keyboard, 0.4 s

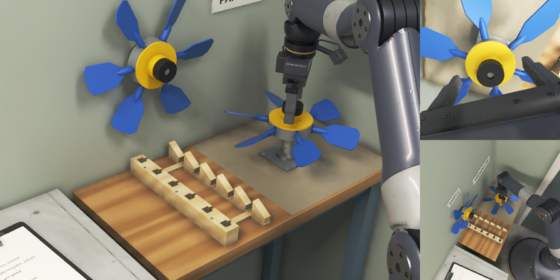R 214 700 1320, 0 100 0, -24 0 -97, 109. Base. Camera 831, 3 52 86, 100 -5 0

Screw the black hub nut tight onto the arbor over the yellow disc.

> a1 w1 q22
